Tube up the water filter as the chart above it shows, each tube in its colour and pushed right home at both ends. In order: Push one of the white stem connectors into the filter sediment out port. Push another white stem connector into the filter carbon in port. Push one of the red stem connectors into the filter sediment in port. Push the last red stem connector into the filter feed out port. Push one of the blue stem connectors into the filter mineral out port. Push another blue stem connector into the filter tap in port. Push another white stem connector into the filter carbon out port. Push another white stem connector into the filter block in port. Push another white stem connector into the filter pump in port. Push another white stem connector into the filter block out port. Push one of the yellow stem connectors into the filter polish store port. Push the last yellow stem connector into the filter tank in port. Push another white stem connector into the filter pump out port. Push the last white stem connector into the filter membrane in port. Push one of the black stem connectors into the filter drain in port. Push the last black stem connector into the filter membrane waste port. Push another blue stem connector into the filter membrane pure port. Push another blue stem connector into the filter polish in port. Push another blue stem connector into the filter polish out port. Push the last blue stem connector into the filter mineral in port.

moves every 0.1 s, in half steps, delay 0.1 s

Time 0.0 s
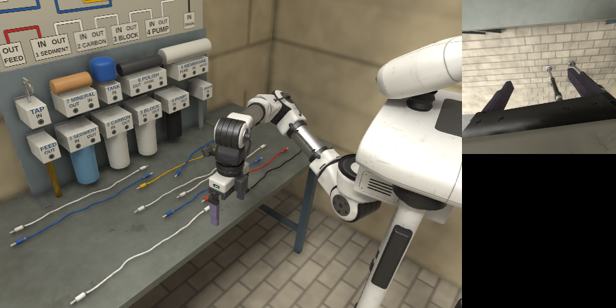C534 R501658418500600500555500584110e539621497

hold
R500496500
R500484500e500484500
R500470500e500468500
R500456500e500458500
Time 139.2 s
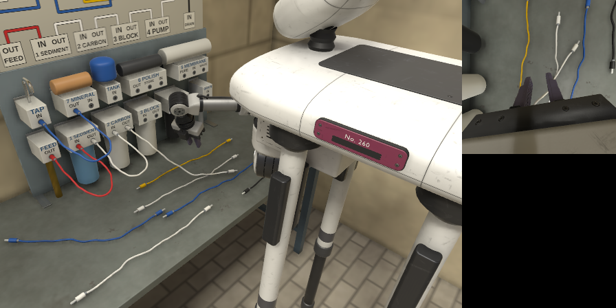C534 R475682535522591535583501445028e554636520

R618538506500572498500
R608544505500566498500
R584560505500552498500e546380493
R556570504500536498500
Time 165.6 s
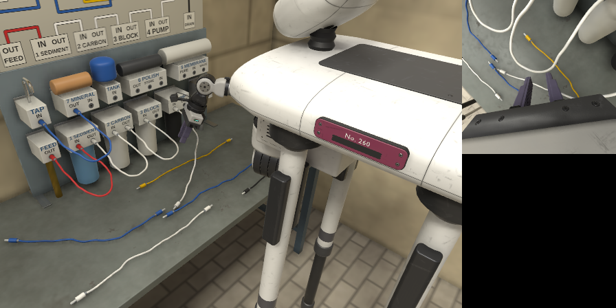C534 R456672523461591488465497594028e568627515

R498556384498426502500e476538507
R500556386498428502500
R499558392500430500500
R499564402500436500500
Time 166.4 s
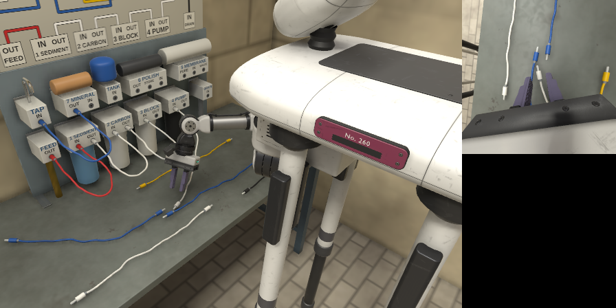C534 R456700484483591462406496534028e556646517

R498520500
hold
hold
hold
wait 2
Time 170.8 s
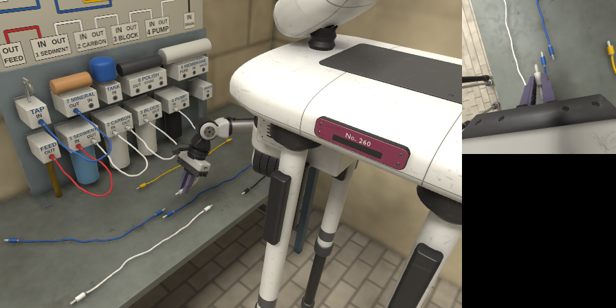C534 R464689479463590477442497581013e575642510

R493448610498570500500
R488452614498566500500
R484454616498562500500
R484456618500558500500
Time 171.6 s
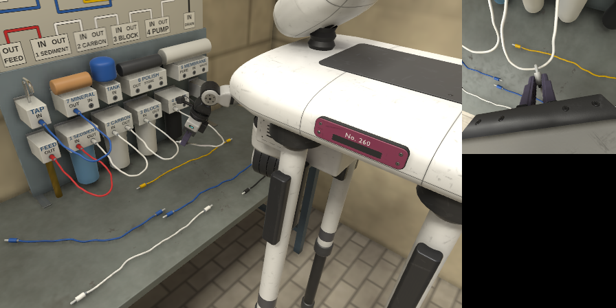C534 R458668527458590514530500595013e571628514

R476464613500552500500e451466522
R471468607502546500500e445466522
R461484595502534500500e439484522
R455496581502522500500e437494520
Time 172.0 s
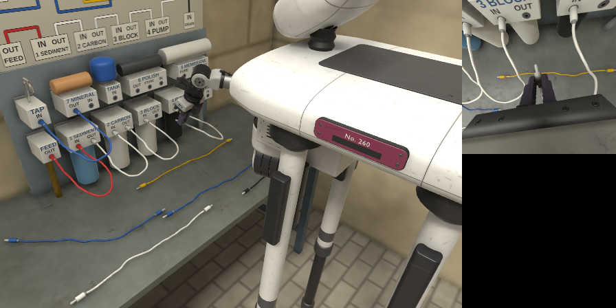C534 R454661547465590526559500581013e563623518

R462506555502510500500e450498514
R473508531502504500500e466500509
R488506514e486502504
Re498500500
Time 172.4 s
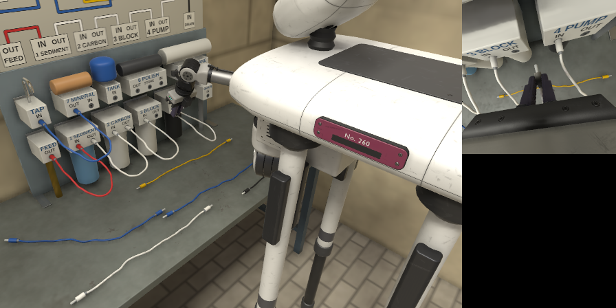C534 R445661560468590530568500573013e551622521

R500502498
hold
hold
hold
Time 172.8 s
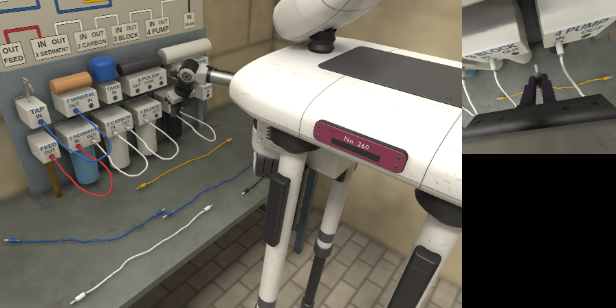C534 R445662560468590530568499574013e551622521

hold
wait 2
R490502498
R478504493
R462508487498500500500
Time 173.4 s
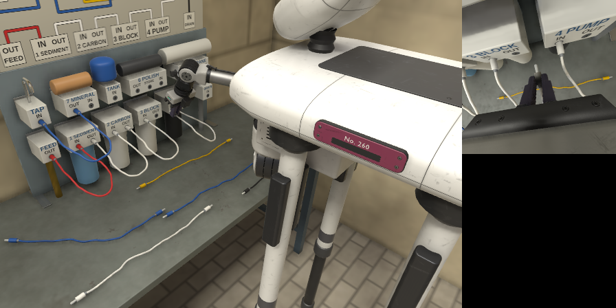C534 R445662560468590530568499574013e551622521

R454510485
R458510485
R470506489
R482506499
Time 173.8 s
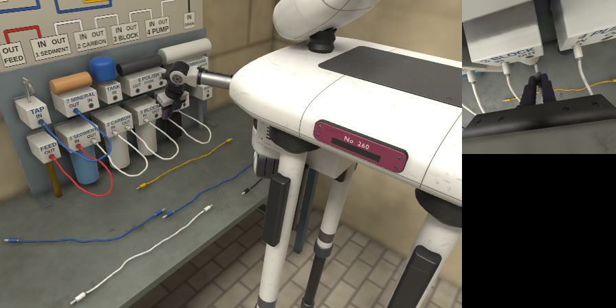C534 R436664557468590529568500574013e543623523

R488508510
R488508512e486498502
R486508512e484494502
R488504512e484496502
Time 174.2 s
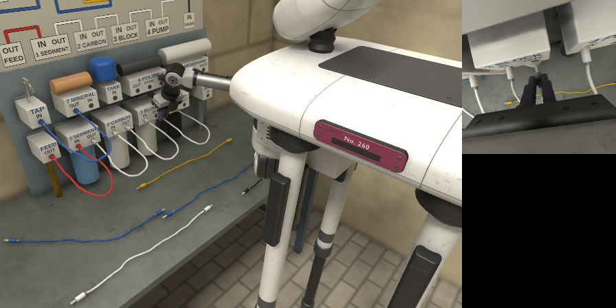C534 R433665558468590529568500574013e540623523

R488502512
hold
hold
hold
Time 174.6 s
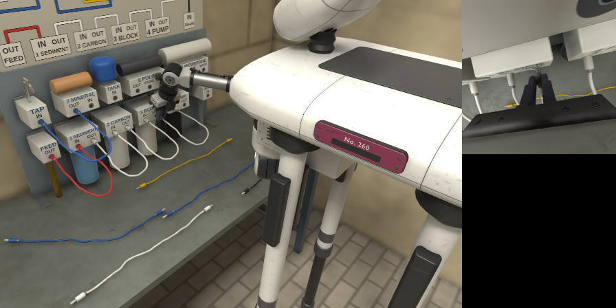C534 R431666560468590529568500574013e537623523

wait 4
R492500508
R486500514
R484500515
R484500515
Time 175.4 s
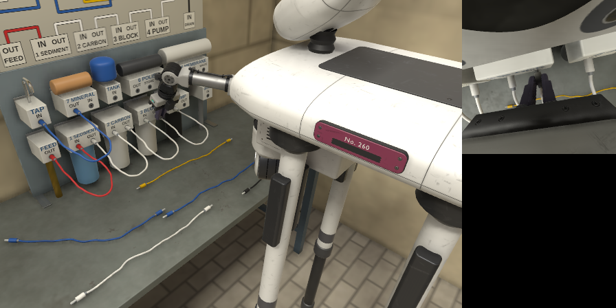C534 R429666561468590529568500574013e535623523

R488500512
hold
R494500506
R500500500
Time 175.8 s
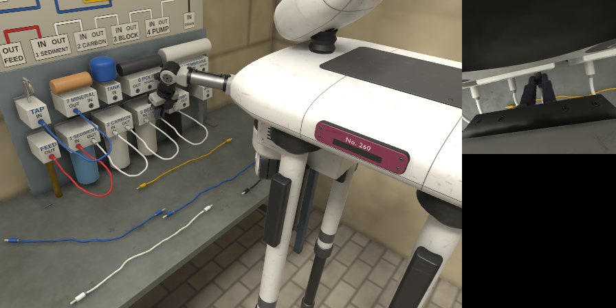C534 R429666562469591528568500574013e534623523

R502500500
hold
R500500500
hold
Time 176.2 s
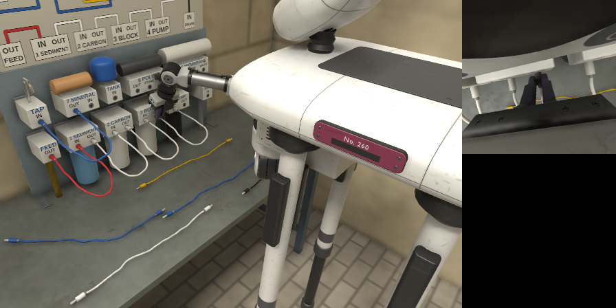C534 R429666562468590529568500574013e535623523

hold
hold
hold
R500500500500500500515
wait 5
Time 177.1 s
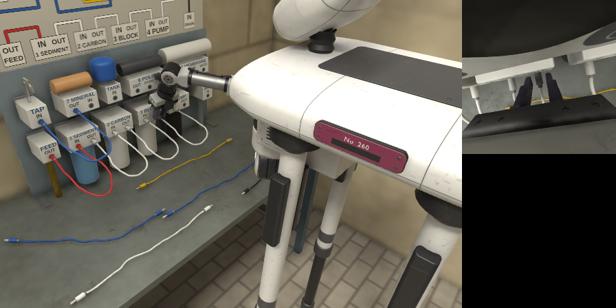C534 R429666562468590529568500574028e535623523

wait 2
R506492494
R512482490
R530466485
R550460486500502500500e550476494
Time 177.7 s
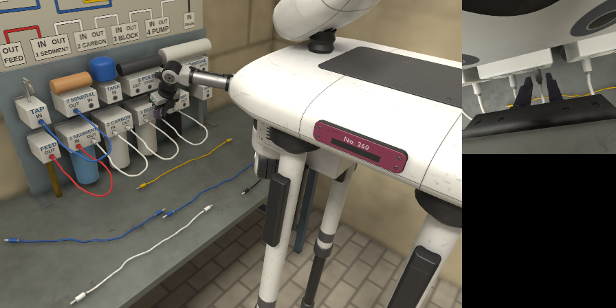C534 R432662560468590529568500574028e539622523

R582472503500506500500e576484488
R607492523500508500500e593502483
R619510536498510500500e599516477
R621514540498510500500e593516473
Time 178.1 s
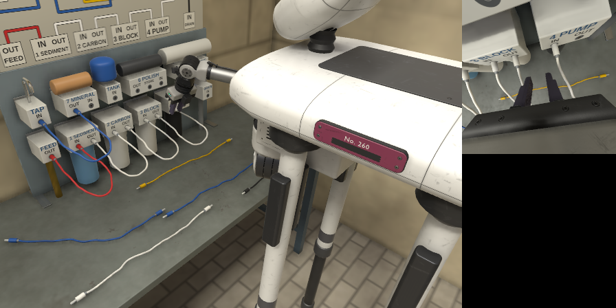C534 R453659563469590531571500570028e557621520

R621514542500510500500e587512469
R621516542500510500500e583512465
R623516542500510498500
R623514542500512498500
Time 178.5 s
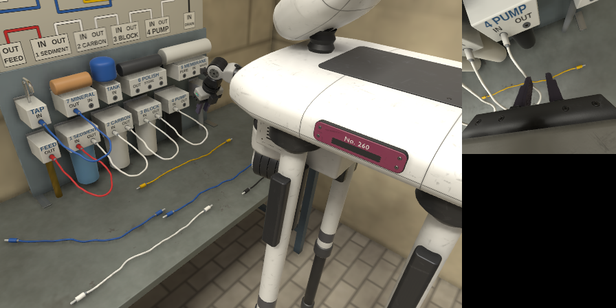C534 R478663572472590533576500565028e575624512

R623516540500512500500e567516458
R623516540498510500500e561514458
R621514542500510500500e553512460
R621516542500510500500e547512461
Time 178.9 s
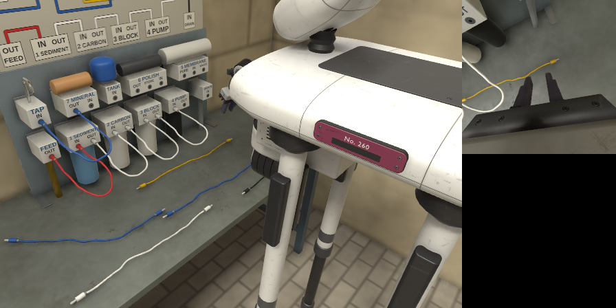C534 R501665580474590535581501559028e585627505

R621516542500512500500
R621516540500512498500
R621514542500512498500e527510473
R621518544500516500500e525506473
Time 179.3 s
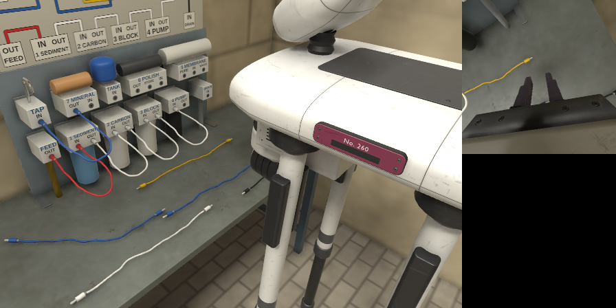C534 R527669589477590537585500552028e594631498

R613526546500528500500e514506484
R595536547500544500500e502510498
R537540537500560498500e483504517
R475542523498572498500e463500537
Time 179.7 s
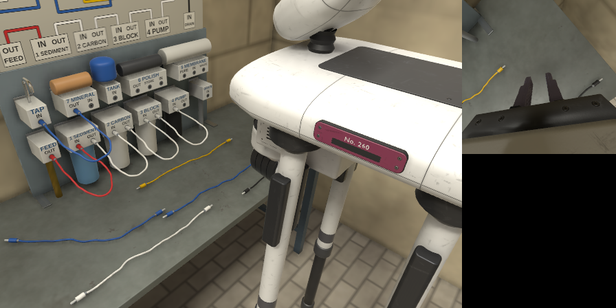C534 R549675599486590541596501529028e598632494

R420538510500576498500e442496554
R390536501500574498500e422498566
R374532494500570498500e402500573
R372532492500568500500e388506571
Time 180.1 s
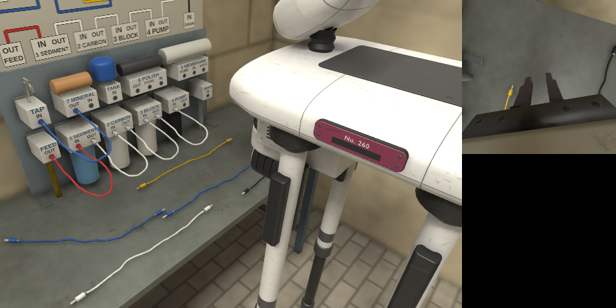C534 R531683600510591541597500477028e586632505

R378534490500564500500
R386542490500558500500
R410560491500546500500
R438572494500534500500
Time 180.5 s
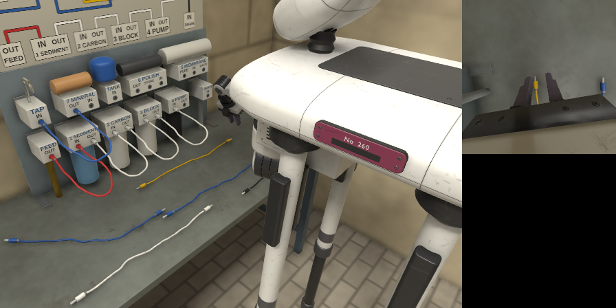C534 R506691599527591533578500437028e561635518

R468562497500518500500e456524507
R488540500
R500518500
hold
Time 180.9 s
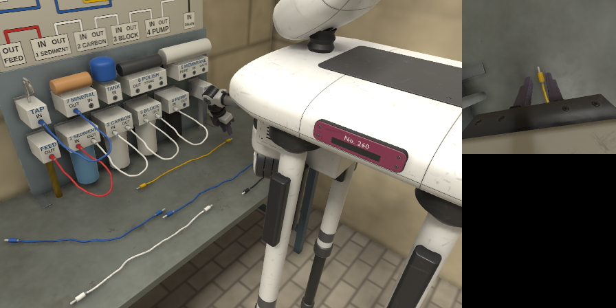C534 R500702598531591529570500428028e550641520

hold
hold
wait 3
R500508500502498500500
R502520500502494500500
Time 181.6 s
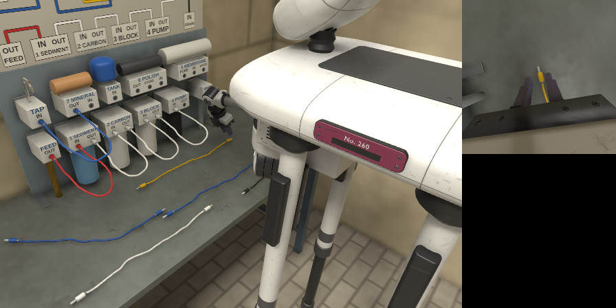C534 R500703598530591530570500429028e550641520

R504534500502492498500
R504544500502492498500
R500544500
R500538500
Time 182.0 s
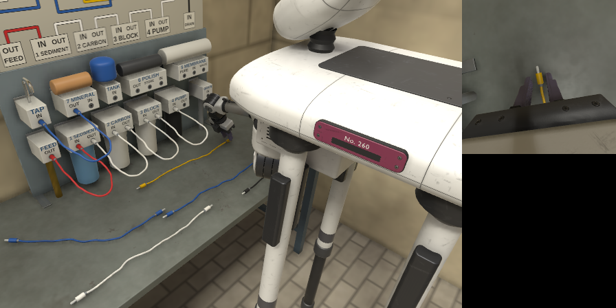C534 R501710598529590533574500433028e551645519

R500524500
R500512500
R500506500
hold
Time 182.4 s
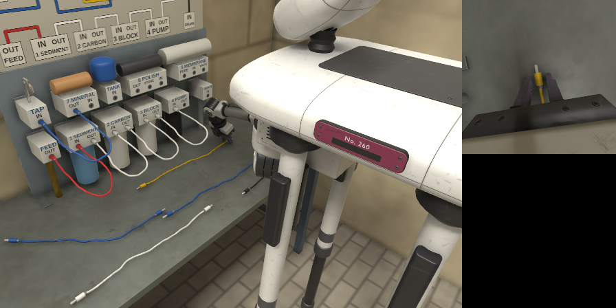C534 R501714598529590533574500433028e550648519

hold
hold
hold
hold
hold
R500506500500500500472
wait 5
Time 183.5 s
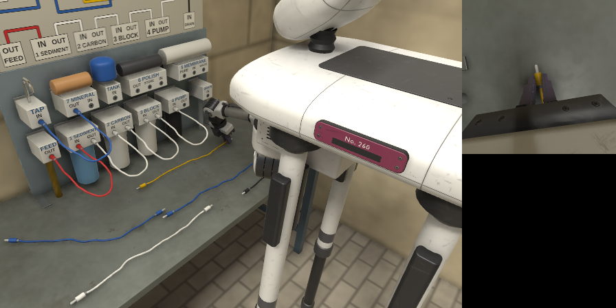C534 R501714598529590533574500433012e550648519

hold
R500506502
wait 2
R500494502
R500478500e508482502
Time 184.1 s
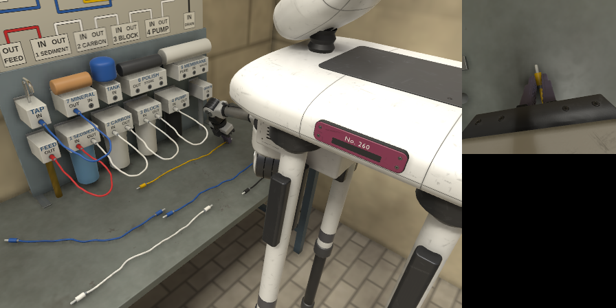C534 R501714598529590533574500433012e550648519

R500446492500498500500e518468503
R501420478500494500500e530460501
R499410454500488500500e548462493
R500412432500484500500e560458488
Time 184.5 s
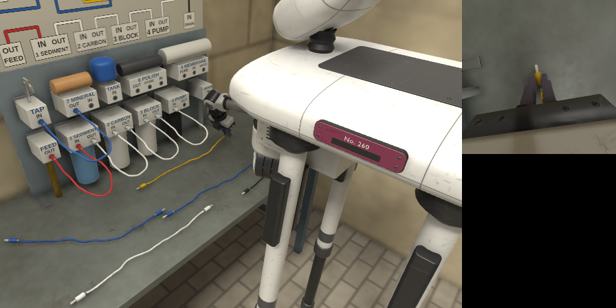C534 R501702595528590534576501435012e554642519

R499416414498480500500
R499418404498478500500
R499422400498478500500
R499422400498478500500e555466476
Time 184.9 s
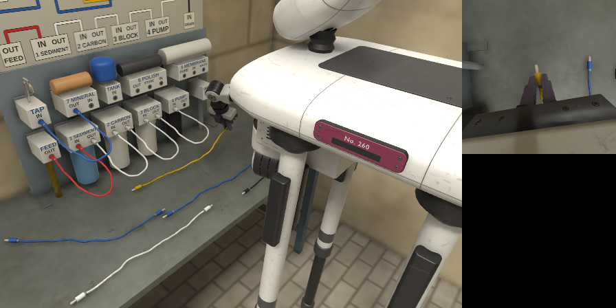C534 R501682573522590539586501449012e571633514

R499422400500478500500e549448478
R499422400500478500500e541424475
R499422400498476500500e539402469
R499422398498476500500e533410467
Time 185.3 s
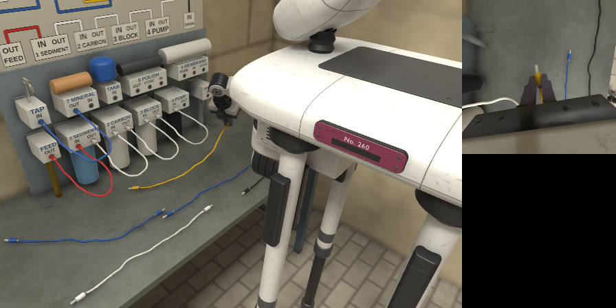C534 R501668555516589542593501462012e578624510

R499420398498478500500e529422465
R497422400498478500500e525420461
R497422400498476500500e523432461
R497422398498476500500e521452467
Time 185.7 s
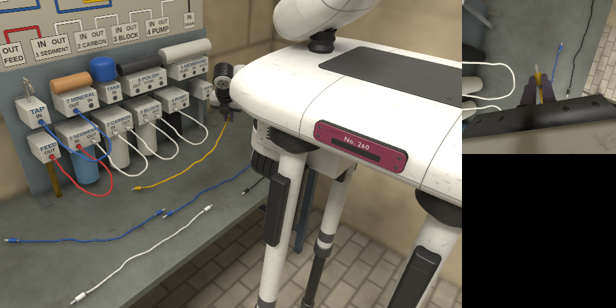C534 R501651534509589544598501478012e585605502

R499422398498476500500
R497420400500476500500
R493418402500474500500
R485418407498470500500
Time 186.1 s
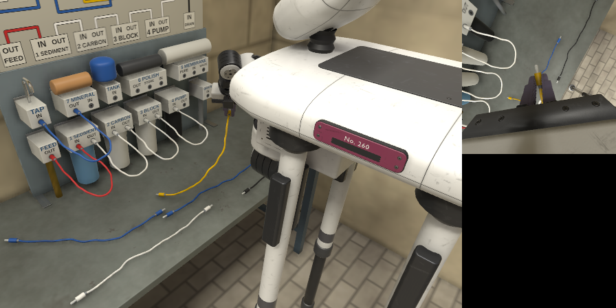C534 R501634512501589545600500496012e589597496

R464418427498460500500
R441422454498452500500
R420448508500450500500e447496540
R410478557500454502500e449518546
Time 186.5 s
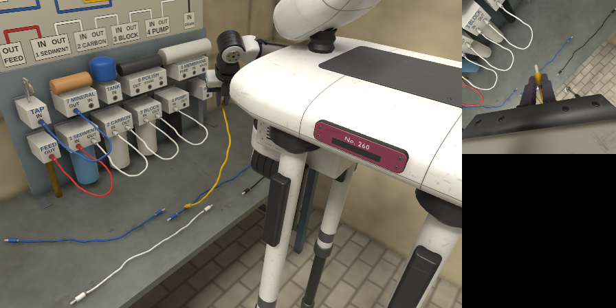C534 R490617501487589543595500530012e580592500

R413504589500460502500e453534547
R419516600500466502500e455540545
R423522602502470502500e455538539
R425524604502474502500e453536537
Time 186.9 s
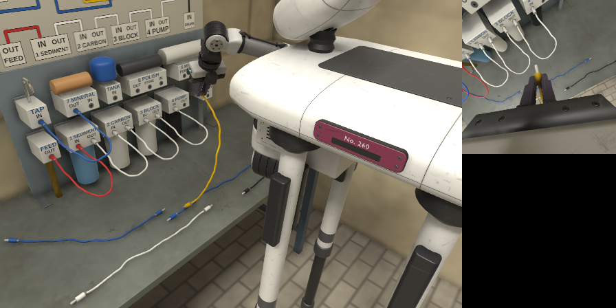C534 R474619517477590538586500551012e573597508

R425524604502474502500e451536534
R425524604502474502500e447534532
R427524598502476502500e441526528
R429524592502482500500e437522526
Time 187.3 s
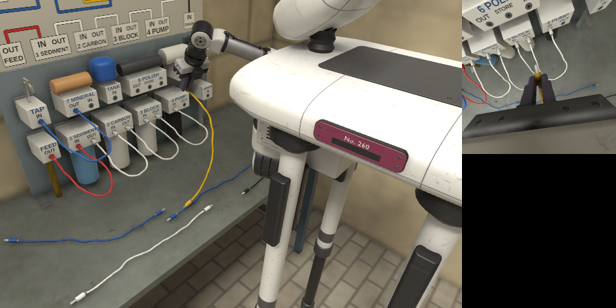C534 R458624539470589533574501567012e562604515

R431522584502486500500e431528526
R436522572500490502500
R452518553
R469512533
